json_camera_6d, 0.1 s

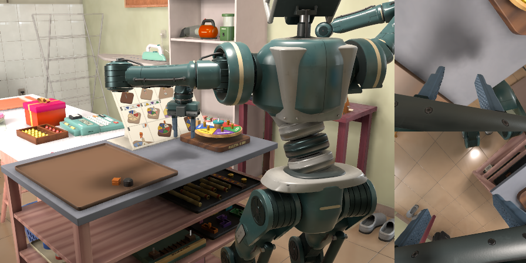R 476 -177 1587, 1 96 28, -97 8 -25, 110. L -48 10 1505, 1 96 29, 97 6 -22, 54. Base. Camera 530, -1 -96 -28
{"right": {"position": [0.476, -0.177, 1.587], "rotation": [0.260, 0.269, -0.927, -0.966, 0.079, -0.247], "gripper": 0.110}, "left": {"position": [-0.048, 0.010, 1.505], "rotation": [0.228, -0.281, 0.932, 0.974, 0.057, -0.221], "gripper": 0.054}, "base": [0.000, 0.000, 0.000]}

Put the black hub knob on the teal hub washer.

{"right": {"position": [0.476, -0.177, 1.587], "rotation": [0.260, 0.270, -0.927, -0.966, 0.081, -0.247], "gripper": 0.110}, "left": {"position": [-0.083, 0.033, 1.458], "rotation": [0.039, -0.277, 0.960, 0.999, 0.001, -0.040], "gripper": 0.054}, "base": [0.000, 0.000, 0.000]}
